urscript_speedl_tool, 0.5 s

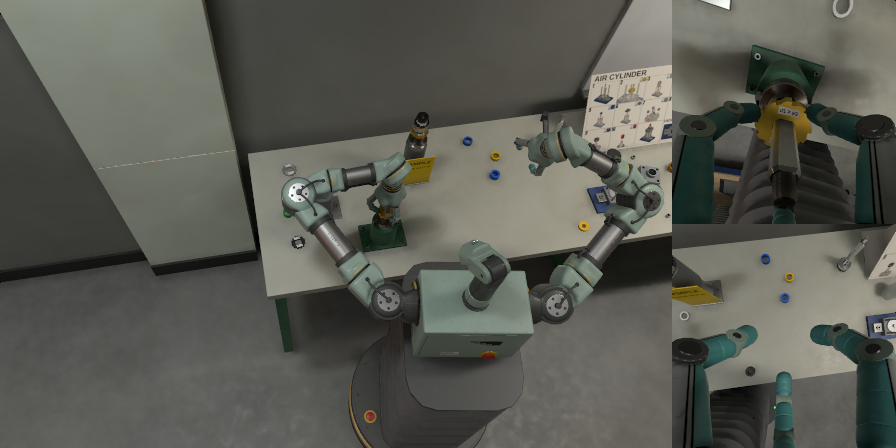R 600 1483 1019, 0 87 49, 89 22 -39, 59, tips 0 -37 146, 32 19 146, -33 19 146. L 196 1686 939, 1 100 0, 56 0 83, 50, tips 0 33 146, 29 -17 146, -28 -16 146. Base. Camera 2692, 2 88 47, 100 -2 0

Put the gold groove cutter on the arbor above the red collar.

speedl(in_tool([0.000, -0.001, 0.000, 0.00, 0.00, 0.00]), a=5) # right
rq_move(149) # right
set_thumb([0.000, 0.000, 0.000]) # right
set_index([0.000, 0.000, 0.000]) # right
set_middle([0.000, 0.000, 0.000]) # right
speedl(in_tool([-0.001, 0.000, -0.106, 0.00, 0.00, 0.00]), a=5) # left
rq_move(147) # left
set_thumb([0.000, 0.038, 0.009]) # left
set_index([0.044, -0.024, 0.013]) # left
set_middle([-0.046, -0.024, 0.015]) # left
set_base([0.000, 0.000, 0.000])
